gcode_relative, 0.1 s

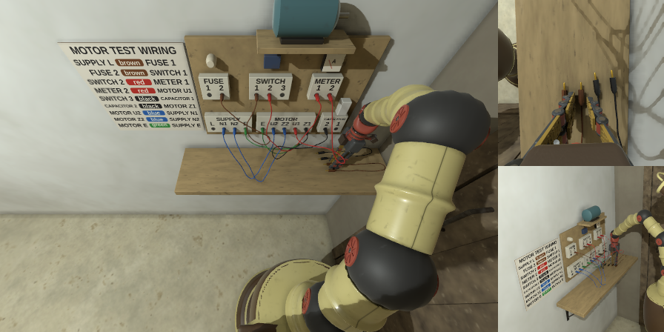R 577 -226 23, 0 14 -99, 100 -1 0, 25. Base. Camera 49 186 743, 59 -2 -81, -4 -100 0

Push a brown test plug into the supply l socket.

G91 G1 X0.0 Y0.0 Z0.0 A0.0 B0.0 C0.0 S0.0
